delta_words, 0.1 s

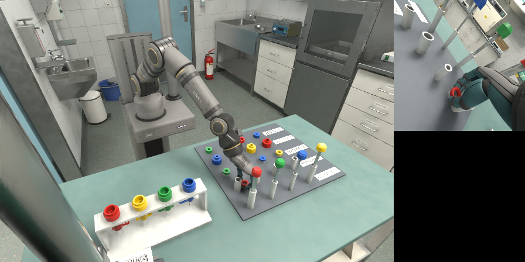R 146 559 483, 0 100 1, 64 0 -77, 20, tips 13 22 104, 18 55 105, 3 55 105. Base. Camera 595, -2 58 82, 100 3 0

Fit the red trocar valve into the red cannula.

R right 4 up 37 away 1 close 15t500505499i500497499m500497499 B500500500
